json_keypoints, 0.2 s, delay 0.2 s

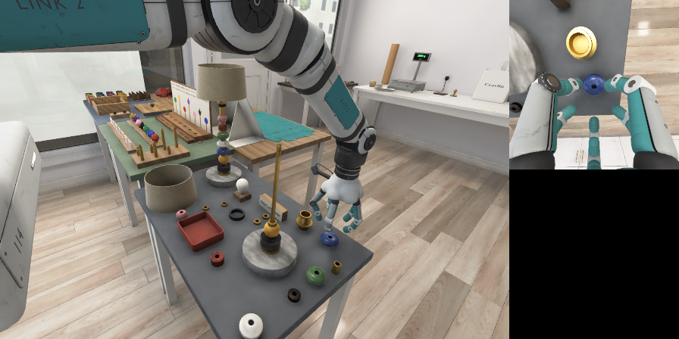R 751 0 85, 0 0 -100, 59 -81 0, 63, tips 0 -41 146, 37 -12 146, 23 31 146, -23 31 147, -37 -12 147. Base. Camera 241 -292 528, 53 71 -48, 81 -58 4
{"arm": {"points": [750.7, 0.1, 204.6, 726.4, 33.6, 84.5, 775.5, -33.5, 84.7], "thumb": [0.0, -41.4, 146.4], "index": [37.0, -12.2, 146.4], "middle": [23.0, 31.2, 146.4], "ring": [-22.8, 31.3, 146.7], "little": [-37.2, -12.2, 146.5]}, "base": [0.0, 0.0, 0.000]}

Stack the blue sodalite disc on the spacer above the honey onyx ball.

{"arm": {"points": [751.4, -0.6, 169.6, 726.4, 33.4, 49.6, 776.4, -35.0, 49.7], "thumb": [0.0, -40.4, 146.4], "index": [38.2, -12.7, 146.7], "middle": [23.8, 32.2, 146.7], "ring": [-23.4, 32.3, 147.0], "little": [-38.5, -12.7, 146.8]}, "base": [0.1, 0.0, 0.000]}
